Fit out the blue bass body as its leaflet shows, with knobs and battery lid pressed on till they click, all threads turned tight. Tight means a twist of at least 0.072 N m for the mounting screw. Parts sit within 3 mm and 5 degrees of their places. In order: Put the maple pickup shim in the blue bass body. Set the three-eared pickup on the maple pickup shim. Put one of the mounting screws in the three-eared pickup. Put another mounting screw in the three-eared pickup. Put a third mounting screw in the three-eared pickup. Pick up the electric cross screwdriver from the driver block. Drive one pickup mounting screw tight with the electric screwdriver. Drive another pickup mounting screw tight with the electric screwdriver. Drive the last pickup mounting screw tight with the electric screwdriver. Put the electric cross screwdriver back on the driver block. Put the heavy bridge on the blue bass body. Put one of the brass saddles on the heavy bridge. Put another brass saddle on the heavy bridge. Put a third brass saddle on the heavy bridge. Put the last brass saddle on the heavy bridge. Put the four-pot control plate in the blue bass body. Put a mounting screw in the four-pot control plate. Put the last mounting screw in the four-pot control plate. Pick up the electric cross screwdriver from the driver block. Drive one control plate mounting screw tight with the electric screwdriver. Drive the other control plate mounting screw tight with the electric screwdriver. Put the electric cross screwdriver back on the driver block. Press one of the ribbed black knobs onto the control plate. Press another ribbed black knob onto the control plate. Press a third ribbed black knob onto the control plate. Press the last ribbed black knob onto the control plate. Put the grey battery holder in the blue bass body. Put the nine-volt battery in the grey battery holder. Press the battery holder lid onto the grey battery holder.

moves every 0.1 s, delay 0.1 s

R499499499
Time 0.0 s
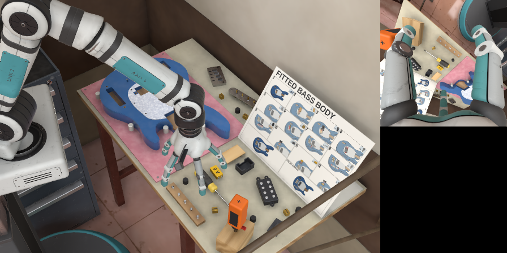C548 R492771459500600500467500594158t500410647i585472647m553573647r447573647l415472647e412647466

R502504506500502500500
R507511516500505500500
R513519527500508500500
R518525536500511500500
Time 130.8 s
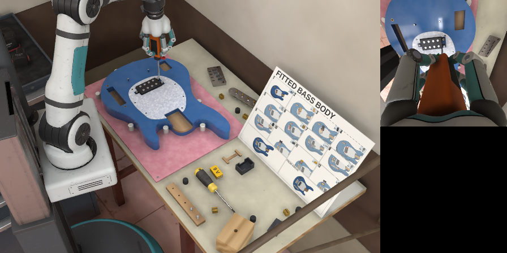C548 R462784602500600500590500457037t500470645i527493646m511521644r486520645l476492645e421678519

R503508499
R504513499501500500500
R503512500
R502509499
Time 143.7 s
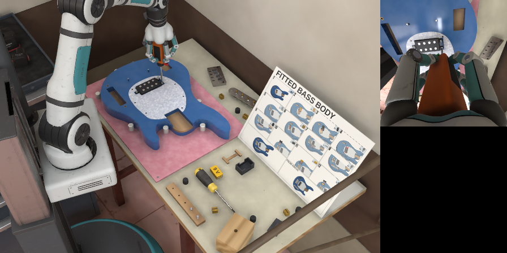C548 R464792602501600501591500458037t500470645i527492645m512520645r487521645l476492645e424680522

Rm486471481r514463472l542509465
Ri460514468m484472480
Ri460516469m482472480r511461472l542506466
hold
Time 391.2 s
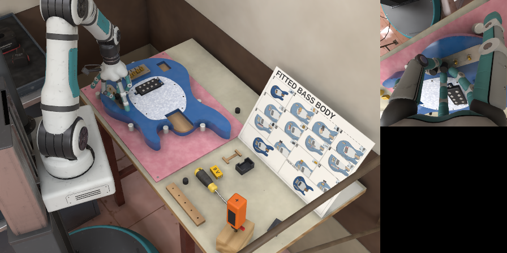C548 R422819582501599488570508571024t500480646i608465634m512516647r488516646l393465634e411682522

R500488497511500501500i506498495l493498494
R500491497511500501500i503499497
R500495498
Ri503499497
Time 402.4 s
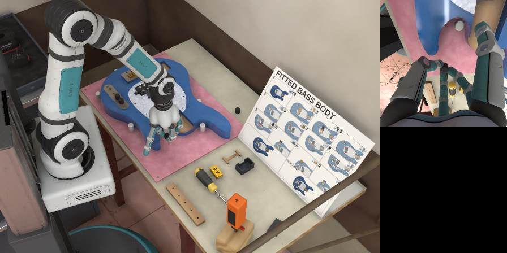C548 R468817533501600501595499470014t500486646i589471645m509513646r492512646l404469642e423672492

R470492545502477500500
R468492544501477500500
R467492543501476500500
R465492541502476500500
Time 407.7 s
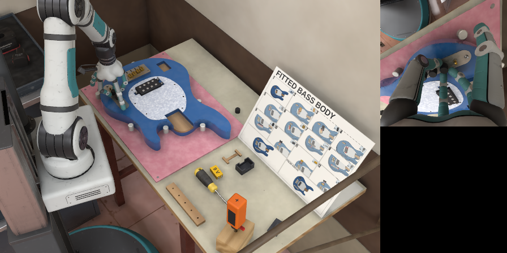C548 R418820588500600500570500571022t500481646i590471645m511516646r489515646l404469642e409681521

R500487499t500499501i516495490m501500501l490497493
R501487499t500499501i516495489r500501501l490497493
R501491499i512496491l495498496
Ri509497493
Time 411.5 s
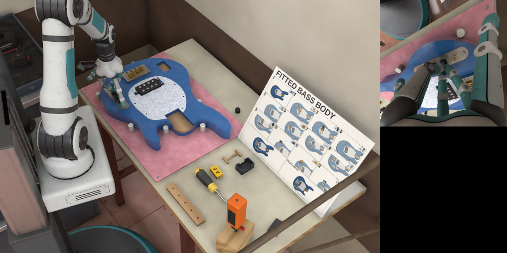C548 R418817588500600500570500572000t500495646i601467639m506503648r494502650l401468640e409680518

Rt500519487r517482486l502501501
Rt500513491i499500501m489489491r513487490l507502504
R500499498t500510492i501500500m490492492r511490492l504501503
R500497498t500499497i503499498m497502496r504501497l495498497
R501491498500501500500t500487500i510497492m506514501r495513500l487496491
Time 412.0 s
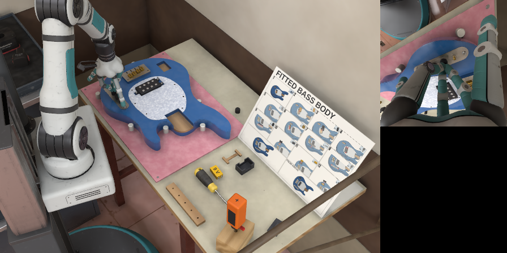C548 R418817588500600500570500572000t500493645i600468640m506504648r494502650l403469642e409680518

R505482498500503500500t500483501i509497493m508516500r493516499l484495488
R518481497500510500500t500486502m506513500r492516499
R536488496500520500500i504499497r494509498
R549495495500527500500i504499496
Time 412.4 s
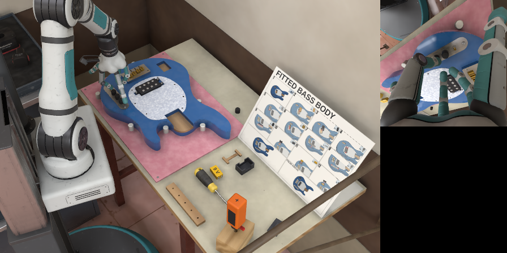C548 R426810587500600500581500559028t500477646i608465633m512518647r488517648l388464630e412678514

R553500494500529500500i504499496m501501500r499501499
R553503494500529500500t500501500
R552504494500529500500i502499498m500499500
R552504494500530499500
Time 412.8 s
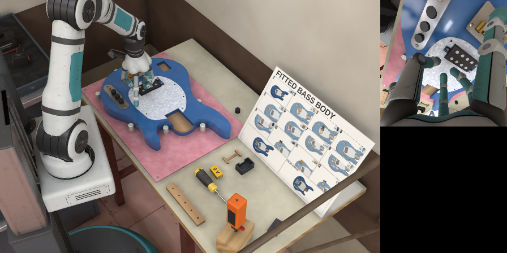C548 R450811584499600500598501518029t500478646i608465633m513519647r487518647l388464630e421680515

R552503494500530499500r501499500
R552503493500529499500i504499496
R552503493500529499500
R552504494500529499500
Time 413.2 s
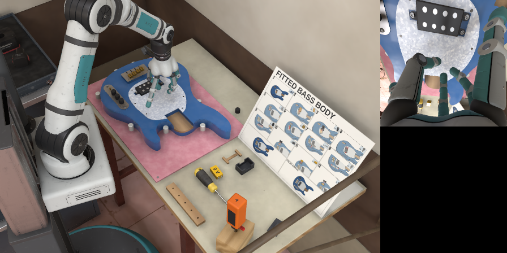C548 R473813582499600500596500473028t500478646i608465633m513518647r487518647l388464630e431684517

R552504494500529499500i506498494
R552503493500529499500
R551503494500529499500i504498496
R551503494500529499500i504498496
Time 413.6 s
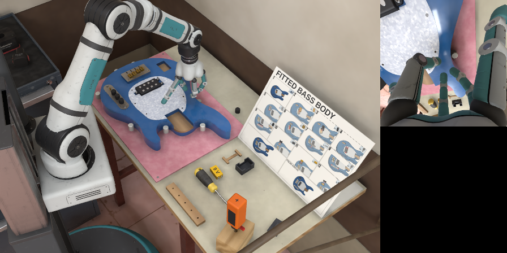C548 R496815580500600499575500434028t500478646i610465632m513518647r487517647l388464630e443691519

R552503494501529499500
R552504493501529499500
R551506493500529500500
R549509494500528500500
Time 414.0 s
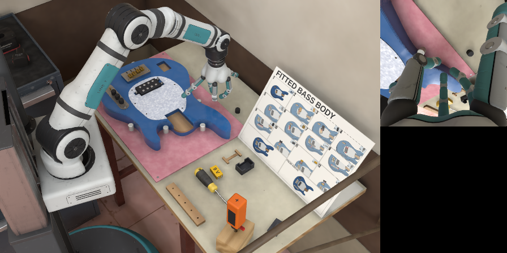C548 R519818577499600500539500408028t500478646i612464630m513518647r488517647l388464630e455701520

R546514495500526499500
R534518495500519499500
R517520497500510499500
R505514499
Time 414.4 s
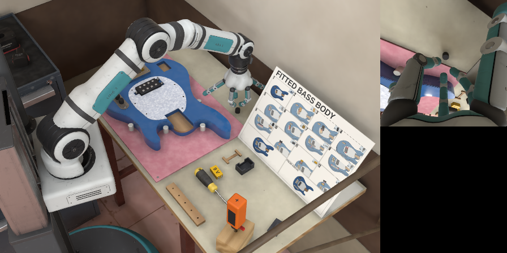C548 R534825576499600499510499401028t500478646i612463630m513518647r488517647l388464630e464712521

R500505499
R499500499
hold
hold
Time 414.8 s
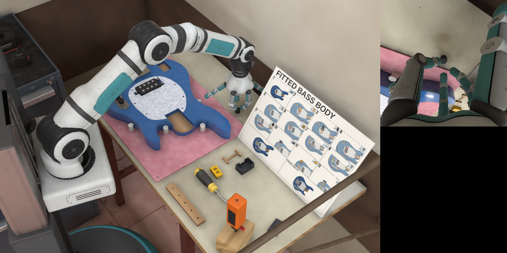C548 R535827576500600499510499401028t500478646i612463630m513518647r488517647l388464630e465713522

hold
hold
R498498499
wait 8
R501509499
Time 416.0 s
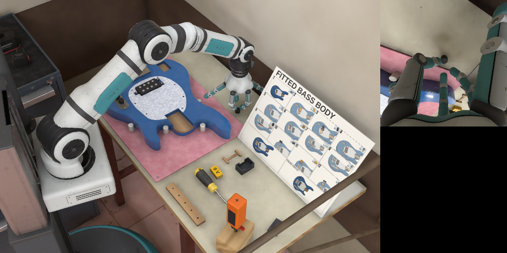C548 R534827576500600499510499401028t500478646i612463630m513518647r488517647l388464630e464713522

R502518500
R501520500
R500514499501501500500
R499507498
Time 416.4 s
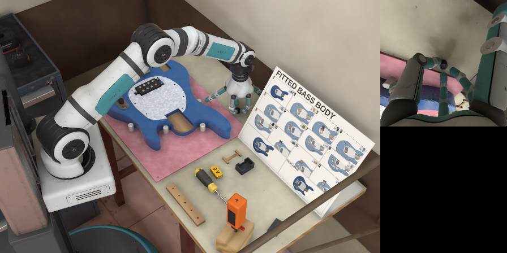C548 R535835576500600500510500400028t500478646i612463630m513518647r488517647l388464630e467718523

hold
R499499499
hold
Ri501500499m499498500r501498500
Rt500504501m497496500r503496500
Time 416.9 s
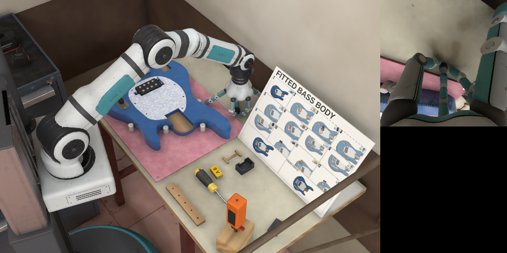C548 R535836576500600500510500400027t500478646i612464630m513518647r488517647l388464630e467718523

Rm497496500r503496500
Rt500505500m497496500r503496500
Rt500506500m497495500r503495500
Rt500506500m497495500r503495500
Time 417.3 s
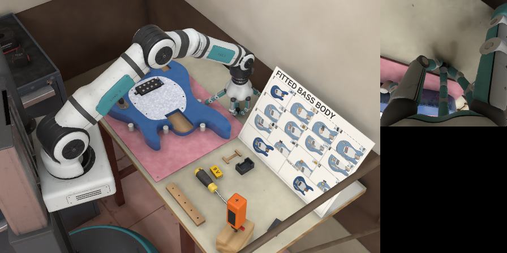C548 R535836576500600500510500400017t500483647i611464631m510513647r491513647l388464630e467718523

Rt500501499m499499499r501499499
Rt500505497i501500499m497496497r503496497
Rt500509494i498501501m495493495r505493495l503501503
Rt500512493i495502504m494492494r507491494l507502506
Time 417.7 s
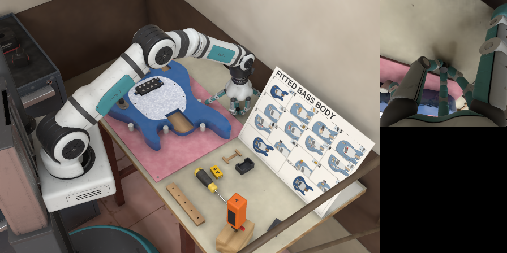C548 R535836576500600500510500400014t500484647i609465633m509512647r491512647l388464630e467718523

Ri494502505l507502506
Rt500510494i496501503l507502506
Ri498500502l506502505
Rl506502505
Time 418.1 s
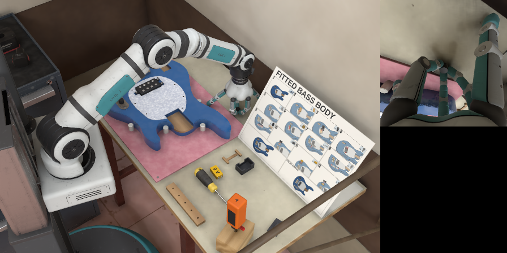C548 R535836576500600500510500400013t500485646i601467640m509512646r492511647l396466637e467718523

hold
R499497499i499501501
R499487499i497501502
R498475499500499500500
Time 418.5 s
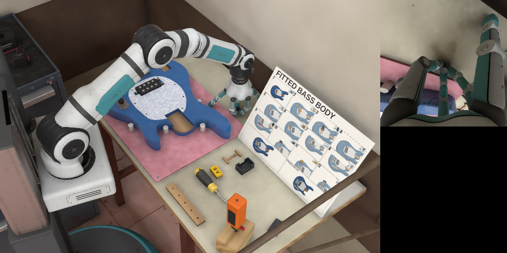C548 R535834576500600500510500400013t500485646i600468640m509512646r492511647l400468640e466717523

R491464502500495500500i499500500
R481460506500489500500i499500500
R467467511500482500500i498501501
R456479514500476500500i496501502
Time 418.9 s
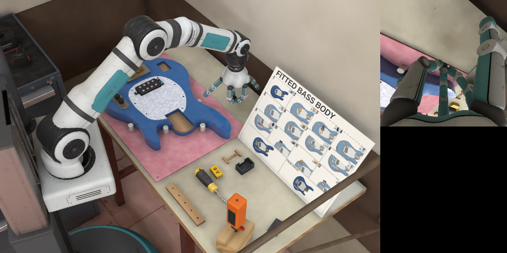C548 R524818580500600500530500405013t500485646i597469642m509512646r492511647l400468640e459705521

R451489516500473500500i495502502
R450494516500473500500
R449496516500473500500i496501502r507492494
R449496515500472501500
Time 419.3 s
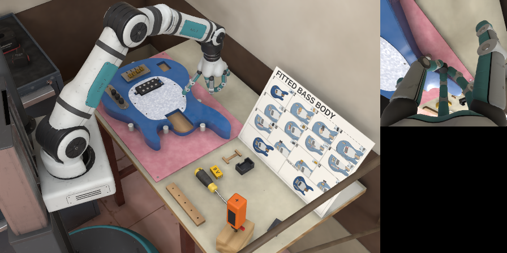C548 R505816587501600500562500422013t500485646i592470644m509512646r492511647l400468640e447697523

R449496513500472501500
R448497512500472500500
R448497510500472500500
R447496508500472501500
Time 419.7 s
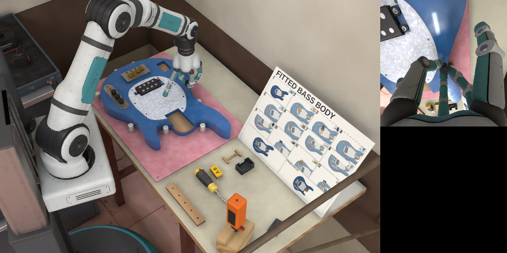C548 R479814593501600500592499461013t500485646i590470645m509512646r492511646l400468640e436691524

R447496506500472501500
R447497505500472500500
R447497503500472500500
R447497501500472501500
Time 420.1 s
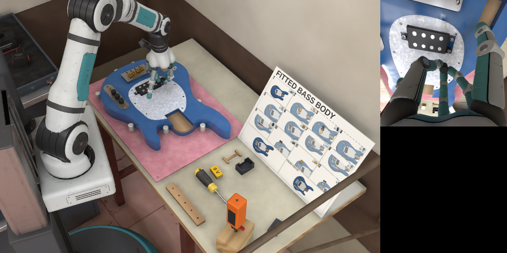C548 R459813595501600500600499498013t500485646i590470645m509512646r492511646l400468640e426686523

R447497498500473501500
R447496496500473500500
R446496496500472500500
R447498496500473501500
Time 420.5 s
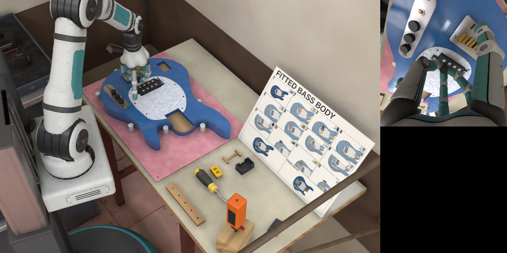C548 R435812595501600500592499539013t500485646i590470645m509512646r492511646l400468640e415682520

R449500496500474501500
R452501496500475501500
R465504497500482500500
R480508497500490500500
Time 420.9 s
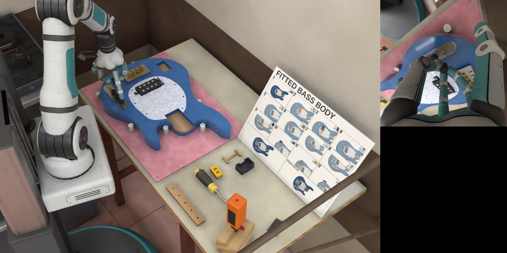C548 R415813594501600500573499569013t500485646i590470645m509512646r492511646l400468640e408681520

R492506498500496501500
R499502499500499501500
hold
hold
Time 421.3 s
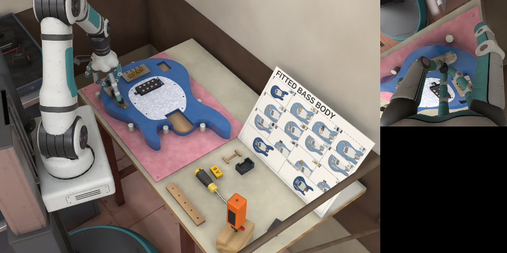C548 R413815593500600500570500572013t500485646i590470645m509512646r492511646l400468640e407681521

Rt500510495i499501500m493494496
hold
hold
R501499499
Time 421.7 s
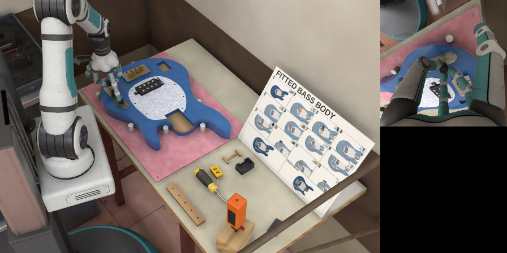C548 R413815593500600500570500572013t500485646i589471645m508512647r492511646l400468640e407681521

hold
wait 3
Rm494492495
hold
hold
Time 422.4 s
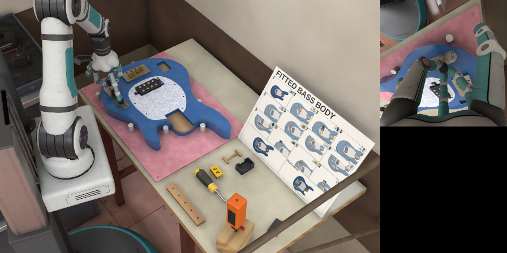C548 R414815593500600500570500571013t500485646i589471645m509512646r492511646l400468640e407681521

hold
R500505499503500501500
R500510499505500501500
R501509498504500501500
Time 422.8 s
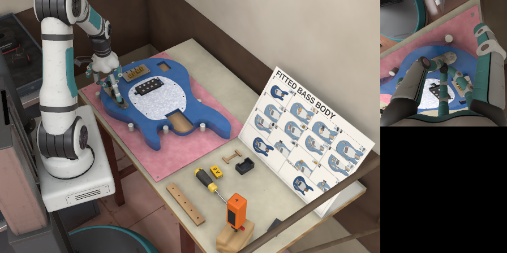C548 R414818594499600504570498571013t500485646i589471645m509512646r492511646l400468640e408681521

R500505498
R500503499501500500500
R500503499
hold
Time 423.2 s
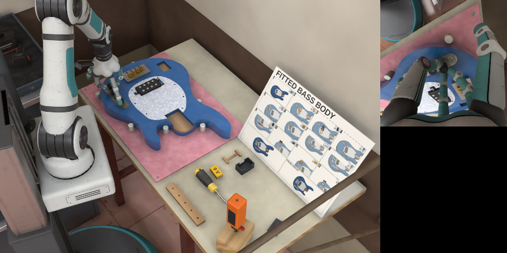C548 R414820594499600506570497571013t500485646i589471645m509512646r492511646l400468640e408682521

hold
hold
R499502499
R499504499
R500503499
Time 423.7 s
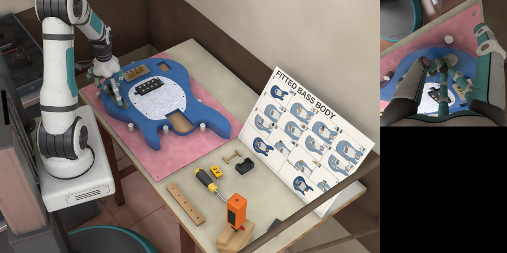C548 R414821593499600506570497571013t500485646i589471645m509512646r492511646l400468640e408682522

hold
hold
hold
Rt500505498m497496498r503496498
Rt500501500m500499500r500499500
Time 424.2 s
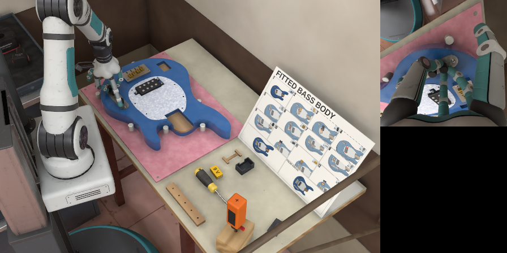C548 R414821594499600506570497571014t500485647i589471645m509512647r492512647l400468640e408682522

Rt500499500m500501500r500501500
Rr500501499
Rt500499499m500501499r500501499
Rt500499499i502499499m501501499r499501499l499500499
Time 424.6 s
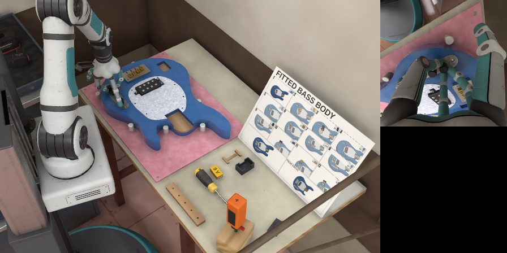C548 R414821593499600506570497571017t500483647i589471645m510513647r491513646l400468640e408682522

Rt500496500m503503500r498503500
Rr498503500
Rt500498500i508498496l495498497
Ri512496493m500501500l492497494
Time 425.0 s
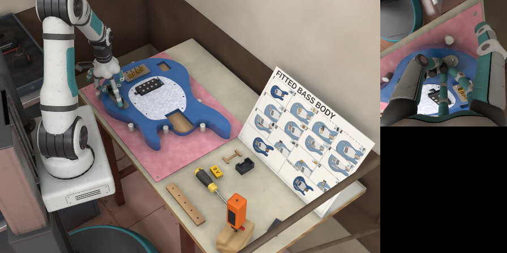C548 R414822593499600506570497571024t500480646i592470643m512516647r489516646l399467639e408682522

R500496499i513496492l491497492
R500490499i512496492l492498493
R500487499498500500500i510497493l496499496
R500487500495500499500i508497493l495498495
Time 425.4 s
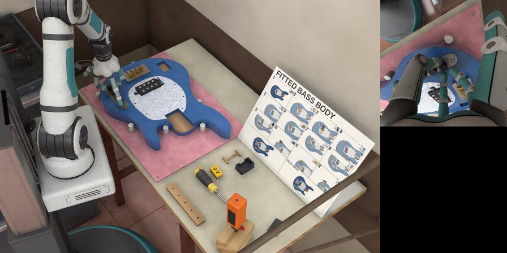C548 R414818593499600504570498571024t500480646i608465634m512516647r489516646l392465634e408681521

R500491501495500499500
R500496500i502499498
Ri504499496l498499498
Ri504499496l498499498
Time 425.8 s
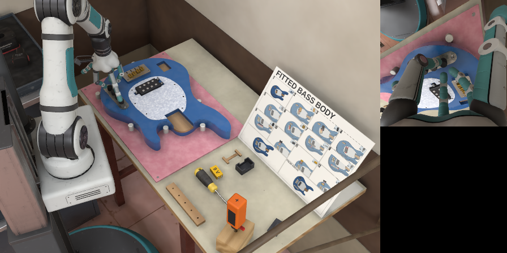C548 R414816594500600500570500572024t500480646i611464631m512516647r489516646l392464633e408682521

Ri503499497
Rt500503500i502499498m498497500r501498500l495499496
Rt500504500m497496500r502496500
Rt500504500m497496500
Rt500504500m497496500r503496500
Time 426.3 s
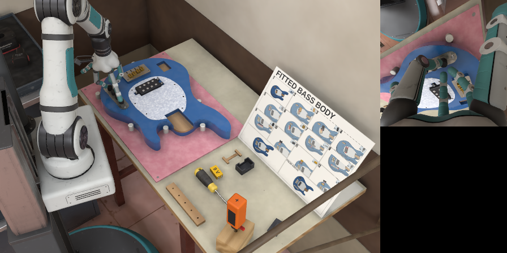C548 R414816594500600500570500571017t500484646i611464631m509513647r490513646l388464630e408682521

Rt500504500m497496500r503496500
Rt500504500m497495499r503496500
Rt500504500m497495499r503496500
Rt500504501m497495500r503496500
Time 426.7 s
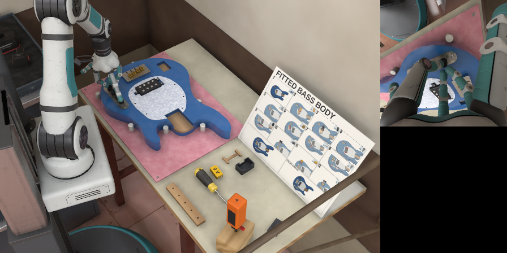C548 R414816594500600500570500571006t500489646i611464631m507508647r493509647l387463629e408682521

Rt500504501m496496501r504496500
Rt500505500m495495502r505495502
R500500499t500502499r505495501
R500502499t500510494i500500499m491489494r508491492l502500502
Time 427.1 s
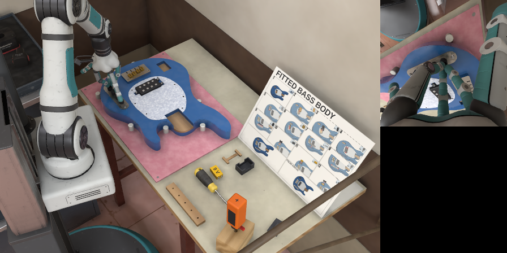C548 R414816594500600500570500571001t500493647i611464631m506506651r493506651l387463629e408682521

R500505499t500521486i498501502m483479485r515482483l504501504
R500506499t500524482i494502505m481478482r517481480l506502505
R499508498t500517488i491503507m485485488r514486487l507502506
R498510498t500510493m490491493r510491492l506502505
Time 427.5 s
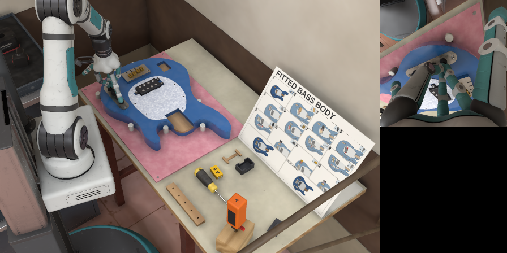C548 R414818594500600501570500571000t500495646i605466636m505502649r493504648l393465634e408682522

R498513498t500503498i494502504m494498497r506497497l506502505
R498515497t500514490i495502504m487488490r513489490l506502505
R498516497t500526479i497501502m480478479r519480480l504501503
Rt500531473i497501502m477474473r522476474
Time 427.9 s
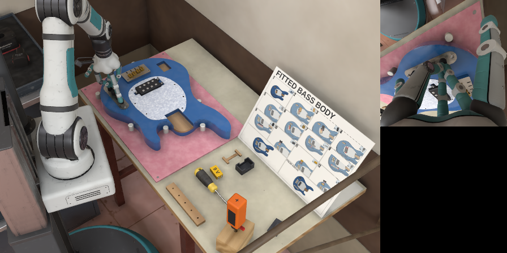C548 R414818594500600501570499572000t500494645i598468641m505501649r493503647l399467639e408683523

Rt500531474i499500500
R497516496i499500500m477474474r523477475
R497514496t500529476i499500501
R497510496t500529476i496501502m477473474
R497505496i497501501
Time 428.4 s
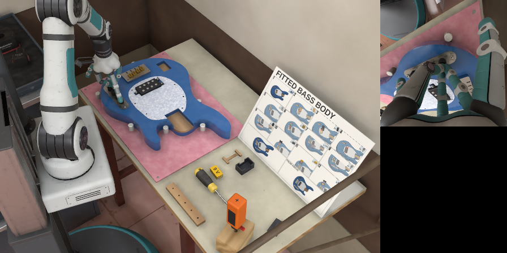C548 R414818594500600501570499571000t500496644i597468642m505502649r492503647l400467640e408683523

R498501496i501500499l501501500
R498499497i499501500
Rt500523481i493502503m480476478r520479479l503501502
Rt500517486i493502503m483481484r516483484l507502504
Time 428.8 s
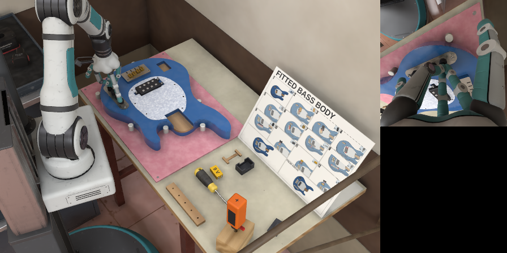C548 R414818594500600500570500572000t500497644i592470644m505503650r493504648l401468640e408682522

Rt500511491i493502503m487487489r513488489
Rt500505496i493502503m491492494r509493494l507502504
Rt500498500i493502503m496498498r505499498l507502503
Rt500498500i501500499m496499498l501500500
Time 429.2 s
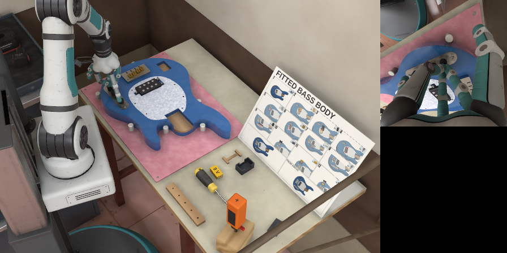C548 R414818594500600500570500572000t500496644i585472647m505504650r493505648l409470645e408682522

R499498498t500497500i506498497m497500499r504500498l497499498
R499496499t500491501i515495493m502506500r500505499l488496493
R501490498t500484501i520494489m508515500r494513500l483495489
R504482496t500485501i518494489m508515497r492514500
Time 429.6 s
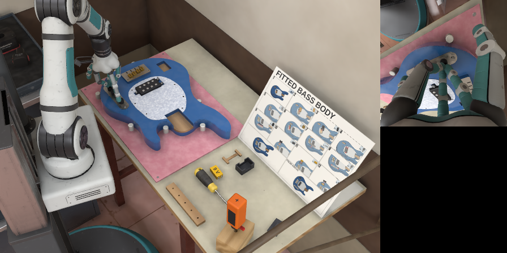C548 R414816594500600500570500572005t500489645i593470643m507507650r493508648l404469642e408681521

R515481489500502500500i513496491r494509499l488496491
R530488479500503500500t500497501i510497491m503505498r497504499l491497492
R540495472500504500500
R543499470500505500500m500499500l497499497
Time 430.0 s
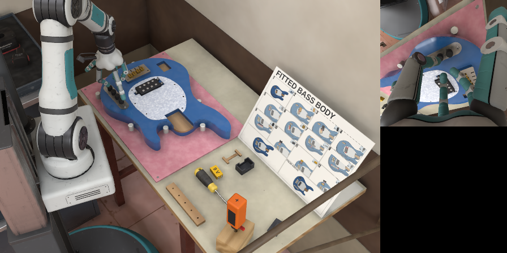C548 R423810587499600500572500569031t500477646i610465632m513519647r486518647l389464631e411677513

R543502470500505499500t500501500r501500500
R543504470500504499500i500500501r501499500
R543504470499504499500i501500500
R543503470499505499500
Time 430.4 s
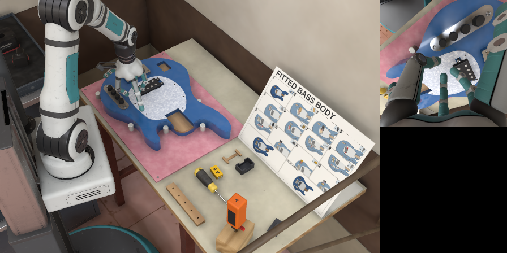C548 R442812574499600500577500564029t500478646i613463629m513518647r487518647l387463629e417676507

R542503469500505500500m500499500
R542504469500504500500i501499499
R543504470500504499500i502499498
R543504470500505499500
